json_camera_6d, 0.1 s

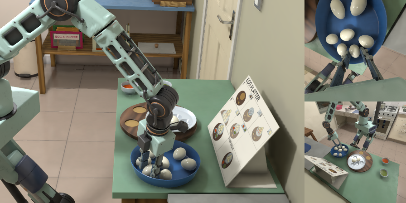R -11 204 1269, -13 72 68, 59 61 -53, 39. Camera 819, 5 -88 -48
{"arm": {"position": [-0.011, 0.204, 1.269], "rotation": [0.795, -0.331, 0.509, 0.592, 0.607, -0.530], "gripper": 0.039}}

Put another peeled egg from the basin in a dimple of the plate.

{"arm": {"position": [-0.011, 0.203, 1.270], "rotation": [0.795, -0.332, 0.509, 0.593, 0.606, -0.530], "gripper": 0.035}}
